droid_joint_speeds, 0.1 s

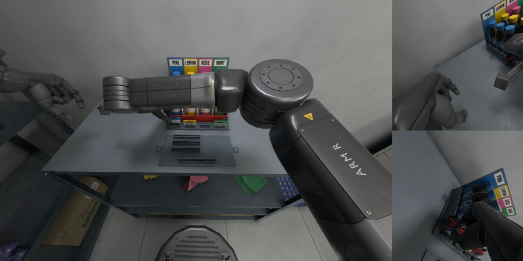R joints 112 -14 -97 75 62 -102 80, 509 116 955, 9 -37 -92, 99 -2 11, 0, tips 16 40 124, 17 54 125, 6 45 62, -10 43 56, -22 42 51. L joints 126 85 -87 117 93 -81 38, 425 360 1056, 1 -18 -98, -100 -2 0, 22, tips 15 -21 124, 15 -73 126, 6 -43 74, -10 -40 66, -22 -39 59. Torso joints 208. Base. Head 2 40. Camera 141 6 1291, 67 2 -74, 3 -100 0

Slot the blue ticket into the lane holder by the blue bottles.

[-0.06, 0.01, 0.04, 0.05, -0.09, -0.03, 0.01, 1.00, 0.000, 0.000, 0.000, 0.000, 0.000, 0.000, 0.000, 0.000, 0.000, 0.000, 0.000, 0.000, 0.000, 0.000, 0.000, 0.01, 0.00, 0.00, 0.00, 0.00, -0.01, 0.00, 0.77, 0.000, 0.000, 0.000, 0.000, 0.000, 0.000, 0.000, 0.000, 0.000, 0.000, 0.000, 0.000, 0.000, 0.000, 0.000, -0.001, 0.000, 0.000, 0.00, 0.00, 0.00]
